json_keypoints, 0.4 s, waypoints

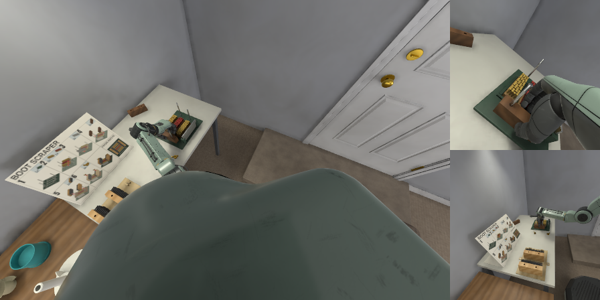R 752 -21 64, 4 -4 -100, 56 -82 5, 36, tips 19 28 148, 27 84 150, 5 82 149, -16 83 146. Base. Camera 83 -35 890, 39 -26 -89, -55 -83 0
{"arm": {"points": [747.7, -16.0, 184.3, 736.3, 2.4, 63.0, 768.1, -43.9, 66.0], "thumb": [18.9, 27.5, 148.3], "index": [26.6, 83.7, 150.1], "middle": [4.6, 82.2, 149.4], "ring": [-16.5, 82.8, 145.5]}, "base": [0.0, 0.0, 0.000]}

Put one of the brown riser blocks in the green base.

{"arm": {"points": [747.8, -16.0, 224.0, 736.3, 2.4, 102.7, 768.1, -43.9, 105.7], "thumb": [19.0, 28.3, 148.6], "index": [27.6, 83.5, 150.4], "middle": [5.6, 84.2, 149.7], "ring": [-16.5, 84.1, 145.5]}, "base": [-0.1, 0.0, 0.000]}
